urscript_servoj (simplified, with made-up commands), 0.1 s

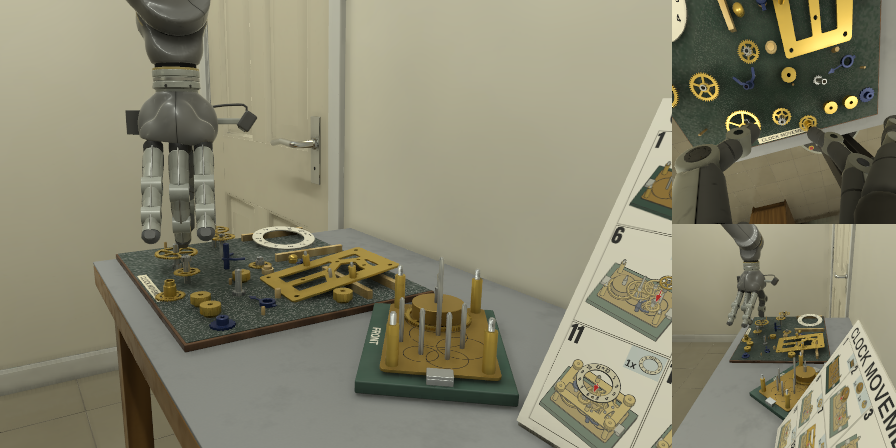R joints -75 46 -41 112 30 48 100, 429 320 95, -1 -5 -100, -26 -96 5, 64, tips 0 -45 176, 30 125 157, 0 43 178, -30 125 157. Torso joints 878. Base. Camera 267 -438 267, 45 86 -22, 89 -46 1
servoj([-1.3157, 0.7971, -0.7218, 1.9585, 0.5247, 0.8414, 1.7514])
rq_move(148)
set_thumb([0.000, -0.045, 0.176])
set_index([0.030, 0.125, 0.157])
set_middle([0.000, 0.043, 0.178])
set_ring([-0.030, 0.125, 0.157])
set_torso([0.878])
set_base([0.000, 0.000, 0.0000])

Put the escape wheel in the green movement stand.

servoj([-1.3030, 0.8088, -0.7046, 1.9605, 0.5483, 0.8196, 1.7400])
rq_move(147)
set_ring([-0.030, 0.124, 0.157])
